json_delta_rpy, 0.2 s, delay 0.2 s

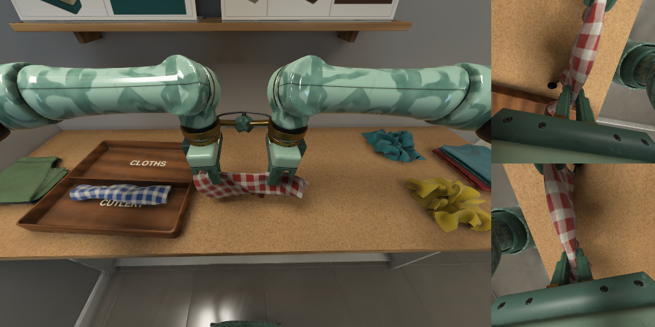R 447 -63 959, 0 8 -100, 100 0 0, 13. L 448 71 959, 0 -7 -100, -100 0 0, 11. Base. Head 0 46. Camera 194 0 1267, 70 0 -72, 0 -100 0

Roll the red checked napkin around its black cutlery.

{"right": {"grip": 0.10}, "left": {"position": {"x": -0.5, "y": -1.0, "z": 0.5}, "grip": 0.08}}
